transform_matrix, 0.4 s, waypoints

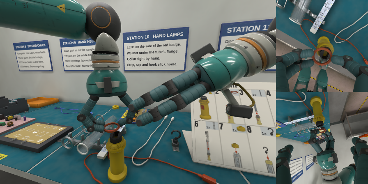R 400 -36 220, 26 81 -53, -92 37 12, 126, tips 0 -75 145, 12 74 147, -12 74 147. L 433 66 141, 2 -1 -100, 28 -96 2, 33, tips 0 27 130, 12 -23 131, -12 -24 130. Base. Camera 201 -1 283, 98 -1 -20, -1 -100 0
right matrix: -0.296 -0.920 0.257 0.400 -0.458 0.373 0.807 -0.036 -0.838 0.121 -0.532 0.220; gripper: 0.126; thumb: 0.000 -0.075 0.145; index: 0.012 0.074 0.147; middle: -0.012 0.074 0.147
left matrix: 0.960 0.280 0.023 0.433 0.281 -0.960 -0.010 0.066 0.020 0.016 -1.000 0.141; gripper: 0.033; thumb: 0.000 0.027 0.130; index: 0.012 -0.023 0.131; middle: -0.012 -0.024 0.130
base: 0.000 0.000 0.000

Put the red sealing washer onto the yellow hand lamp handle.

right matrix: -0.155 -0.954 0.259 0.399 -0.475 0.301 0.827 -0.038 -0.866 0.005 -0.499 0.209
left matrix: 0.958 0.286 0.022 0.433 0.286 -0.958 -0.011 0.067 0.018 0.017 -1.000 0.137; gripper: 0.019; thumb: 0.000 0.023 0.128; index: 0.012 -0.020 0.130; middle: -0.012 -0.021 0.129
